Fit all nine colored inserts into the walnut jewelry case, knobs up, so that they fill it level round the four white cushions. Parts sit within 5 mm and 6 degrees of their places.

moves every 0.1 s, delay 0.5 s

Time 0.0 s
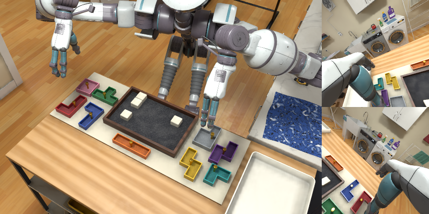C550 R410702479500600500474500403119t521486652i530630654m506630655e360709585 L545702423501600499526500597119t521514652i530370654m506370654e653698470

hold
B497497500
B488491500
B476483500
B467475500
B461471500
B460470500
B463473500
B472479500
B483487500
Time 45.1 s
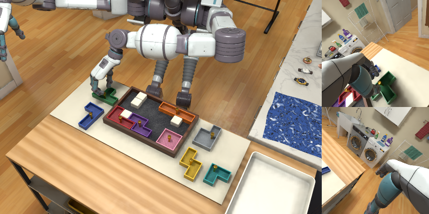C550 R351694492500600500474500403119t521486652i530630654m506630655e349708608 L436751492501600500570499571027t521465653i534418655m509418654e566678481

L500516500t501494500i500506500m500505500
L500517499i500506500
L500512499t500495500i500506500m500505500
Lt500496500i500506500m500505500
L500502501t500496500i500506500m500505500
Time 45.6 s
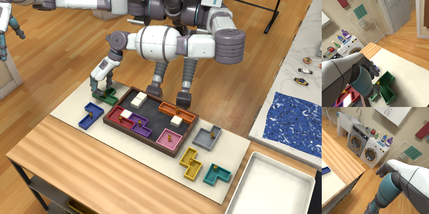C550 R351694492500600500474500403119t521486652i530630654m506630655e349708608 L436752493501600500571500571027t521465653i534418655m509418654e566679481

Lt500496500i500507500m500505500
Lt500495500i500507500m500505500
Lt499500500i499502500m500501500
Lt500496499i499502499m499502499
Lt500492497i499502498m499503498
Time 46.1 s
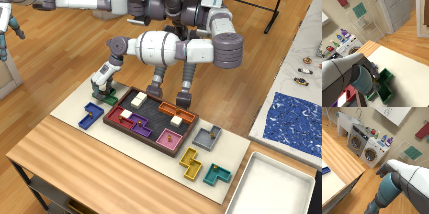C550 R351694492500600500474500403119t521486652i530630654m506630655e349708608 L436758492501600500571500571011t522458653i534428655m509426655e565683479

Li499503498
Lt501491497i499504498m500505498
Lt501492498i499504499
hold
hold
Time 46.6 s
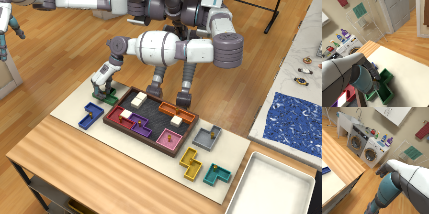C550 R351694492500600500474500403119t521486652i530630654m506630655e349708608 L436758493501600500571500571005t522456654i534432655m509429655e565683479

L500494500
L500488500
L500477500
L502470498500499500500e505482506
L512466490500492500500e511477508
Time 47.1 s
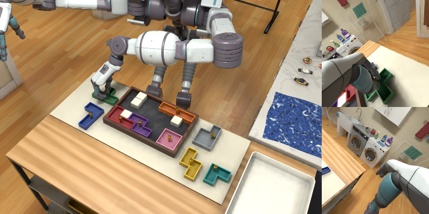C550 R351694492500600500474500403119t521486652i530630654m506630655e349708608 L436758493501600500571500571003t522455653i534433655m509429655e565683479

L525468481500483500500e518476509
L538480471500474500500
L546493464500468500500
L549501461500465499500
L549501460500464499500e519491505
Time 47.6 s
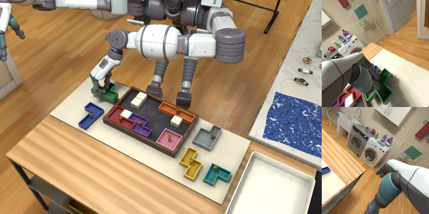C550 R351694492500600500474500403119t521486652i530630654m506630655e349708608 L437748492500600500570500572003t522455653i534433655m509429655e566679481

L549501461499464499500
L549500461499465499500
L549501461499465498500
L550501461499465498500e511497503
L548501462499465498500e510498502
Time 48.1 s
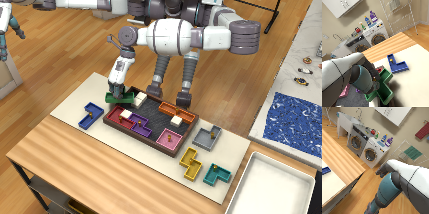C550 R351694492500600500474500403119t521486652i530630654m506630655e349708608 L459741475499600500524500597003t522455653i534433655m509429655e578671484

L545501464499467499500e508501501
L537505470499473498500
L528510478500480498500
L516512487500488499500
L507512494499495499500
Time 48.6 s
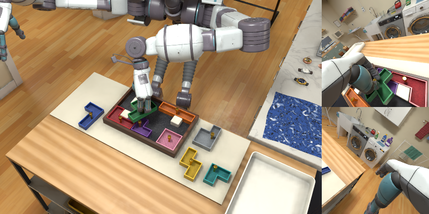C550 R351694492500600500474500403119t521486652i530630654m506630655e349708608 L485741455499600499461500592003t522455653i534433655m509429655e587670486

L502507498
hold
hold
hold
L500501500500501500500
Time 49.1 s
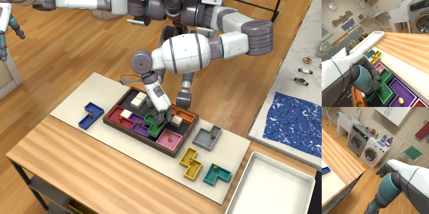C550 R351694492500600500474500403119t521486652i530630654m506630655e349708608 L500745443500600499430501571003t522455653i534433655m509429655e591672485

L499504500500503500500
L500505500500503501500
L500505500
L500505500
L500505500
L500505500
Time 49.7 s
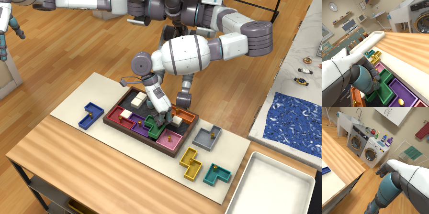C550 R351694492500600500474500403119t521486652i530630654m506630655e349708608 L500746443501600498430502572003t522455653i534433655m509429655e591673485

L500505500t499492498i500503499
L500506500
L500505500
L499505500
L499505499500501500500
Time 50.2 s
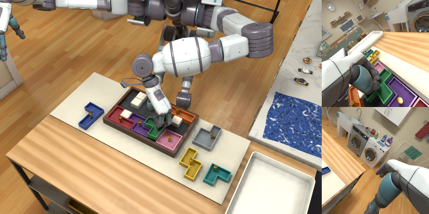C550 R351694492500600500474500403119t521486652i530630654m506630655e349708608 L500749443500600498432501573003t522455653i534433655m509429655e592675484

L499506499
L500506499
L500506500
L500505500
L500504500
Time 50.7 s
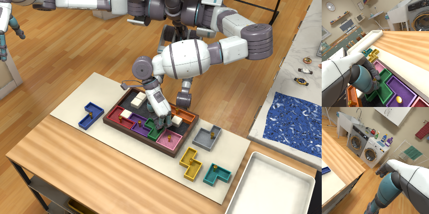C550 R351694492500600500474500403119t521486652i530630654m506630655e349708608 L500752443500600498432501573003t521455653i534434655m509429655e592676484

L500502500
L500500500
hold
hold
hold
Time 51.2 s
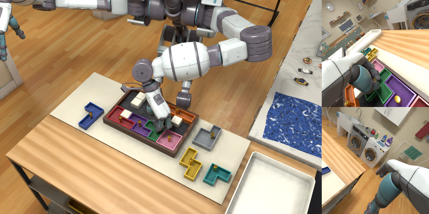C550 R351694492500600500474500403119t521486652i530630654m506630655e349708608 L500755443500600498433501574003t521455653i534434655m509429655e591678483

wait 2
L500500500t501492498
Lt500496499i500501500m500503499
L500499500t499500500i500499500m500499500
L500498500t500501500
L500497500i500499500
L500496500t500501500i500499500m500499500
L501493500t500501500i500498500m500498500
L502488498t500505500i500494500m500495500
L505485494500498500500t500508500i500489500m500492500
L513486484500495500500t500509500i499488500m500492500
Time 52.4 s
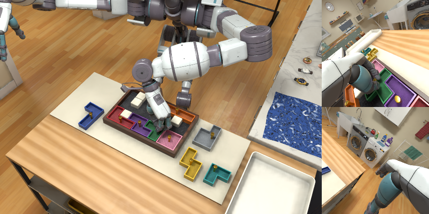C550 R351694492500600500474500403119t521486652i530630654m506630655e349708608 L500755443500600498433501574006t521456654i534432655m509427655e591678483

L521490474500493500500t500505500m500496500
L528495465500490500500m500499499
L533499460501488500500i500499500
L535500458501488500500e509503501
L534501459500488500500e506504500
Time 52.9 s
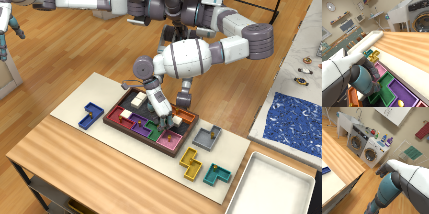C550 R351694492500600500474500403119t521486652i530630654m506630655e349708608 L501749441500600498431501572020t521462654i534424655m509421655e592676484

L533500460499488500500e505506499
L532502462500489500500
L526504468500491500500
L520508476499493499500
L511509486499496499500
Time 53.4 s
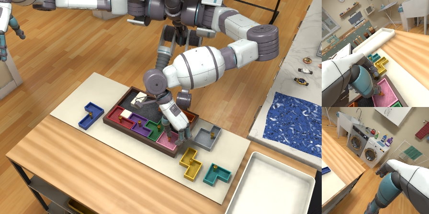C550 R351694492500600500474500403119t521486652i530630654m506630655e349708608 L518747421500600500418500558027t521466654i534418655m509419654e598678485

L504509495
L501505499
hold
L500500500
hold
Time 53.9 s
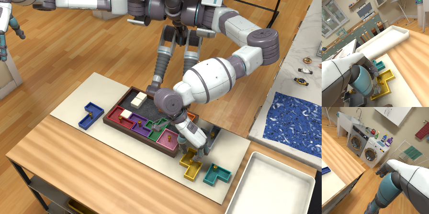C550 R351694492500600500474500403119t521486652i530630654m506630655e349708608 L532750405500600501410500543027t521466654i534418655m509418654e599682484

L500502500t500496499i500502500m500501500
L500508500t500493499i500505500m500504500
L500515500t500494500i500505500
L500516500t500496500i500506500m500504500
L500512500t500497500i500505500m500504500
L499507500t500496500i500506500m500504500
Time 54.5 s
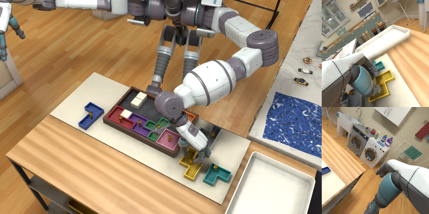C550 R351694492500600500474500403119t521486652i530630654m506630655e349708608 L532751404500600500410500543027t521466654i534418655m509418654e599683483

Lt500496500i500506500m500504500
Lt500496500i500506500m500504500
Lt500496500i500506500m500504500
Lt500499499i500502499m500500499
Lt501495498i499502498m500501499
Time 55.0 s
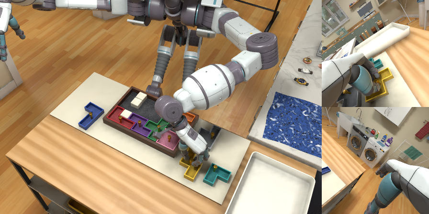C550 R351694492500600500474500403119t521486652i530630654m506630655e349708608 L532757404500600500409500543014t521459653i534425655m509424654e599686482

Lt501492497i499502498m500503498
hold
hold
L501494501
L501488500
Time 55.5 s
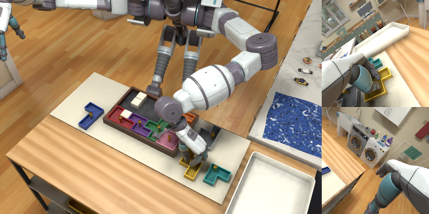C550 R351694492500600500474500403119t521486652i530630654m506630655e349708608 L532758404500600500410500543005t521456654i534433655m509428655e599686482

L500478500
L498471502500501500500
L493467512500509500500e508480509
L487469523500518500500e515478512
L481480535499526499500
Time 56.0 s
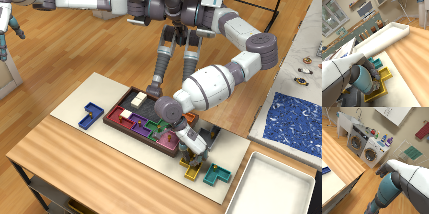C550 R351694492500600500474500403119t521486652i530630654m506630655e349708608 L532757404500600500410500543004t522454653i534432654m509427654e599686482

L478492542499532500500
L476499545500535500500
L475500544500535500500
L475501545500535500500e526509507
L475501545500535501500e526516505
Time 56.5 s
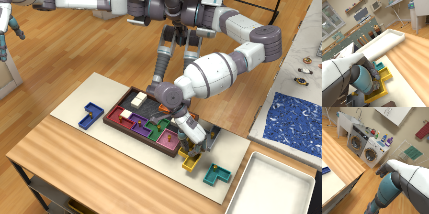C550 R351694492500600500474500403119t521486652i530630654m506630655e349708608 L529743409500600500416500554004t522454652i534432654m509427654e602678486

L475501545500535501500
L476500544500534501500
L476500543500533502500
L477501541501532502500
L481505534501527501500e513507504
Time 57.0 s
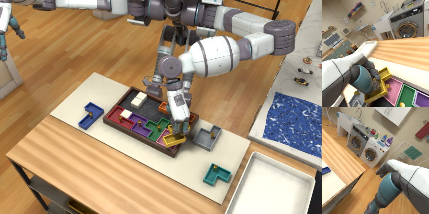C550 R351694492500600500474500403119t521486652i530630654m506630655e349708608 L516741432502600497463503593004t522454652i534432654m509427654e616677491

L486508525501521501500
L492511514501512501500
L496511506501505501500
L499508501
hold
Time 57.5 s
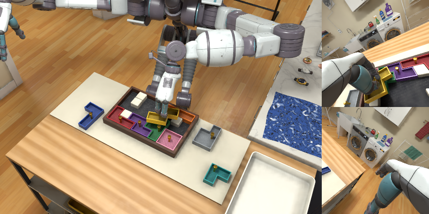C550 R351694492500600500474500403119t521486652i530630654m506630655e349708608 L503741455499600496524504597004t522454652i534432654m509427654e626682494

L500500499500500501500
hold
L500500500
Lt500495499m499504499
L500502501500502499500
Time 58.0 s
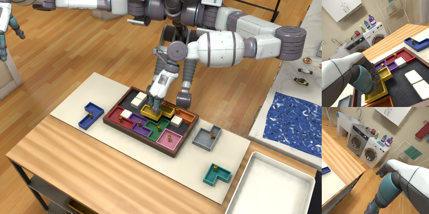C550 R351694492500600500474500403119t521486652i530630654m506630655e349708608 L499746462498600496543504590004t522454652i534432654m509427654e628685494

L500504501500505499500
L499505501500504499500
L500504500
L500503500
L500502500
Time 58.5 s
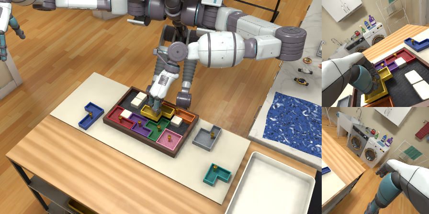C550 R351694492500600500474500403119t521486652i530630654m506630655e349708608 L499746462497600496543505590004t522454653i534432654m509428654e628685494

L500503500
L500504500
L500505500
L500505500t499494498i500502500m500504498
L500505500
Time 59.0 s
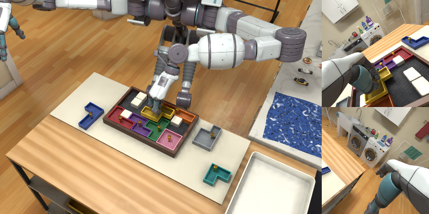C550 R351694492500600500474500403119t521486652i530630654m506630655e349708608 L499748462499600496547504588003t522454653i534432654m508428654e628687494

L501506500
L501506500
L501506500e499500500
L501506499500499500500e499499500
L500499500500500500500
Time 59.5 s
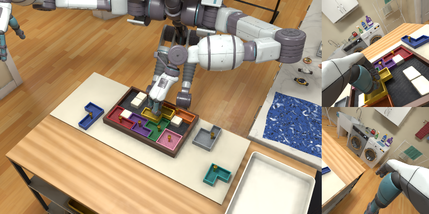C550 R351694492500600500474500403119t521486652i530630654m506630655e349708608 L499750462499600496547504588003t522454653i534432654m508428654e628688494

hold
hold
hold
hold
hold
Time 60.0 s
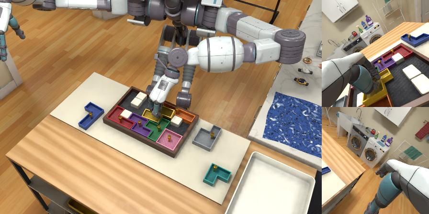C550 R351694492500600500474500403119t521486652i530630654m506630655e349708608 L499753462499600496547504588002t521453652i534432655m508427654e628688494

L500497500
L500493500
L500488500499499500500t500496499i499503499m500506497
L500486500
L500488501496501502500
L501493502493503504500
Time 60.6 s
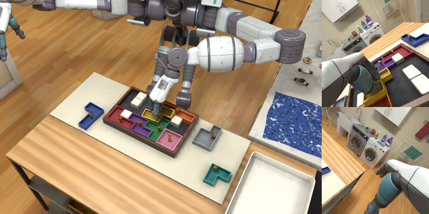C550 R351694492500600500474500403119t521486652i530630654m506630655e349708608 L499752462499600496547504588002t521453652i534432655m508427654e628688494

L502498503492503505500
L502501502492503506500
L501502502492503506500
L502503502492502505500
L501502502494502504500
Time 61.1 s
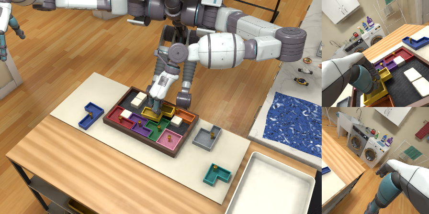C550 R351694492500600500474500403119t521486652i530630654m506630655e349708608 L499747462498600494547507588002t521453653i534433655m508429653e629686495

L501502502496502503500
L500501501497501502500
hold
L500500500
hold
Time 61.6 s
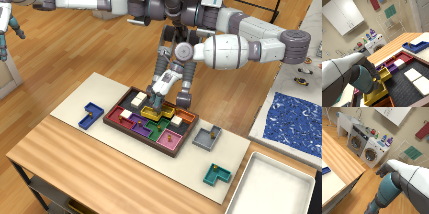C550 R351694492500600500474500403119t521486652i530630654m506630655e349708608 L499747463488597479550524583002t521454653i534433655m508429653e636692497

L500500500501500500500
L500500498506501498500m500504499
L499499496510503497500
L498499496510503497500
L498499497509502497500e496491499
L499499498508502497500
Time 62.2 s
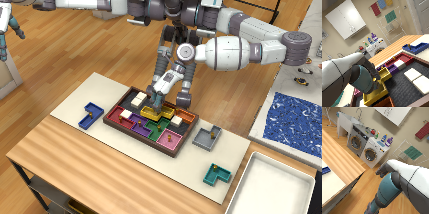C550 R351694492500600500474500403119t521486652i530630654m506630655e349708608 L499747463484596475551530581002t521454653i534433655m508429653e638694498

L499499498507502497500
L499500498506501498500
L499499497506501498500
hold
hold
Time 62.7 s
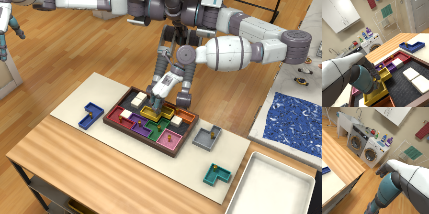C550 R351694492500600500474500403119t521486652i530630654m506630655e349708608 L499748462488599489555515582002t521454653i534433655m508429654e636691498

hold
hold
L500500500500500499500
L500500500499500498500
L500501500
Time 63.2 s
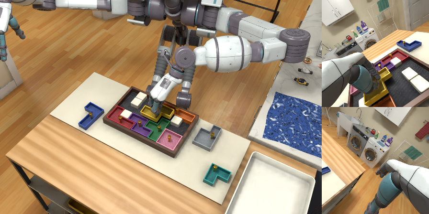C550 R351694492500600500474500403119t521486652i530630654m506630655e349708608 L499748462492600500557504582002t521454653i534433655m508429654e634689497

hold
L500502500
L500503500
L500504500
L500504500
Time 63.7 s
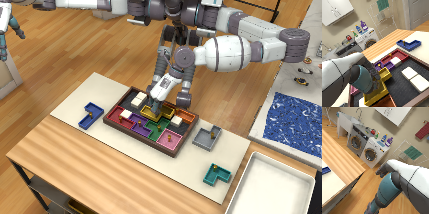C550 R351694492500600500474500403119t521486652i530630654m506630655e349708608 L499748462493600500557504582002t521454653i534433655m508429654e633689496

L500503500
L500503500
hold
L500501499
hold
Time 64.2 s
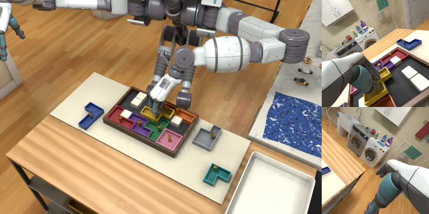C550 R351694492500600500474500403119t521486652i530630654m506630655e349708608 L499749462494600500557504582002t521454653i534433655m508429654e633690496

hold
L500501501
L500503501499501500500
L501504501497500501500
L501504502495500503500e505503503
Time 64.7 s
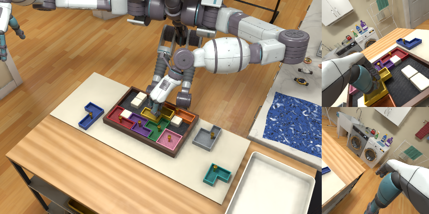C550 R351694492500600500474500403119t521486652i530630654m506630655e349708608 L499750462494600499557504582002t521454653i534433655m508429654e633690496

L502504503495500503500
L502505503495500503500
L502505502
L502505500498499501500
L501505499
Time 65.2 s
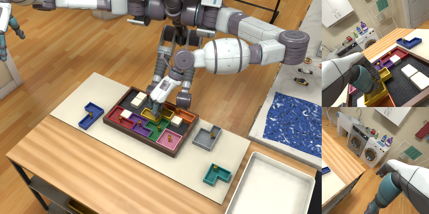C550 R351694492500600500474500403119t521486652i530630654m506630655e349708608 L499752462493600497557507582002t521454653i534433655m508429654e634691496

L501505500
L500505500
L500504500
L500503500
hold
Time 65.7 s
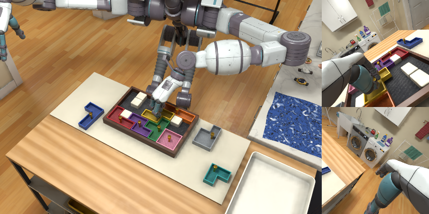C550 R351694492500600500474500403119t521486652i530630654m506630655e349708608 L500754462489599490556515581002t521454653i534433655m508429654e636694497

Li498503499m501503499
hold
Lt500496499i499503499m500502499
Lt500499500i500501500m499501500
L500500499t500501500i501500500m499500500
L500499499i500499500
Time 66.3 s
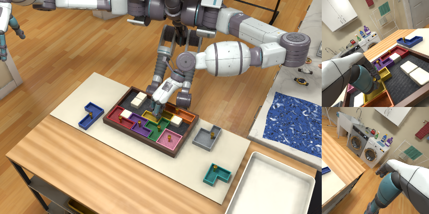C550 R351694492500600500474500403119t521486652i530630654m506630655e349708608 L500756462489599490556515581002t521454653i534433655m509429654e636695497

Lt500501500m500499500
L500498500i500499500
L501497500t500503500i500497500m500496500
L501495500t500507499i500491499m500493499
L501495501t500510500i499487499m501490500
L500494501i499489499m501493500
L501493500500499500500i500495501m501498501
L503488497500496500500t501501500
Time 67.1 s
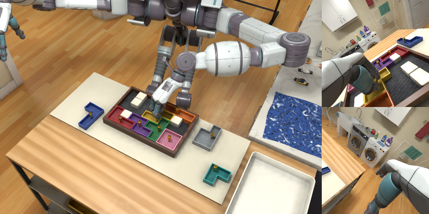C550 R351694492500600500474500403119t521486652i530630654m506630655e349708608 L500755462489599490556515581007t521456653i534430655m508427654e636695497

L505484494500491500500e499487502
L510487487501483499500i500501500
L515493481501475499500
L519498475502467499500
L522500472502463498500e476488489
